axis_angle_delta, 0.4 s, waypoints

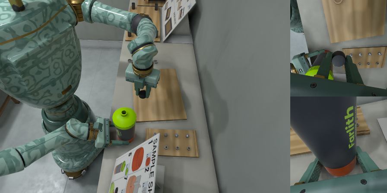R 520 -28 20, 70 61 -37, 66 -76 -1, 69. L 533 84 191, 1 1 -100, 97 26 1, 29. Base. Camera 791 -320 781, -32 53 -79, 84 55 2

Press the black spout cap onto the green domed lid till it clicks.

right position: 0.0 0.0 -0.2; rotation: -0.23 0.97 -0.01 0.6; gripper: 5.9
left position: -0.4 -8.7 4.0; rotation: -0.85 -0.52 0.06 0.3; gripper: 1.9
